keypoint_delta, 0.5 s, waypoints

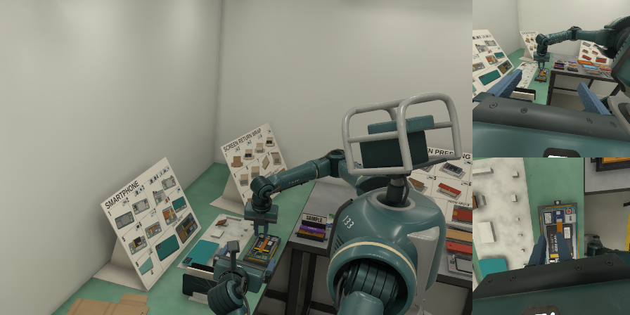R 138 873 1535, 7 96 28, 98 -2 -19, 21. L 72 681 1076, 27 10 96, 96 10 -28, 110. Base. Camera 936, 2 36 93, 100 -6 0

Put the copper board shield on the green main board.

R453489570453508450495502516 L500500500 B500500500
